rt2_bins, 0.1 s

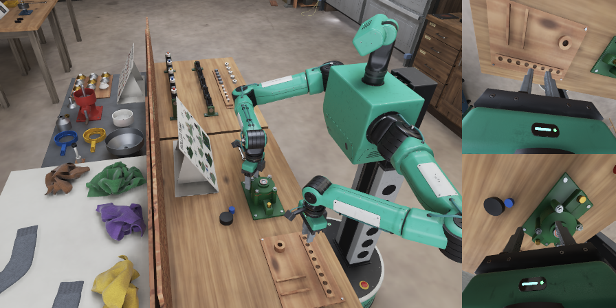R 505 32 132, 1 -2 -100, -66 -75 1, 68. L 403 358 157, -1 0 -100, 5 -100 0, 24. Base. Camera 818 1016 1083, -17 -76 -62, -98 22 1

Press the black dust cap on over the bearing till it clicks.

0 145 132 126 130 129 128 98 128 128 128 128 128 128 199 128 128 128
